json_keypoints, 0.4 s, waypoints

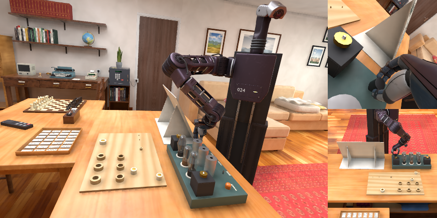R 281 -176 880, 1 1 -100, -76 -65 -1, 21, tips 13 22 105, 20 57 105, 5 55 105, -8 34 55, -17 32 50. Base. Camera 1074 27 1259, -85 -44 -28, -48 88 8
{"arm": {"points": [280.5, -177.5, 999.5, 296.9, -162.6, 879.8, 265.5, -189.7, 879.3], "thumb": [12.6, 21.9, 104.5], "index": [19.7, 56.5, 105.0], "middle": [5.4, 55.4, 105.2], "ring": [-8.0, 33.6, 55.3], "little": [-17.5, 32.3, 50.0]}, "base": [0.0, 0.0, 0.000]}

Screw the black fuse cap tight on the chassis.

{"arm": {"points": [280.9, -178.1, 999.3, 288.6, -167.7, 879.4, 273.2, -186.1, 879.2], "thumb": [13.3, 35.1, 101.0], "index": [19.3, 50.7, 103.9], "middle": [5.4, 49.0, 103.2], "ring": [-8.0, 33.6, 53.8], "little": [-17.4, 32.8, 48.5]}, "base": [0.0, 0.1, 0.000]}
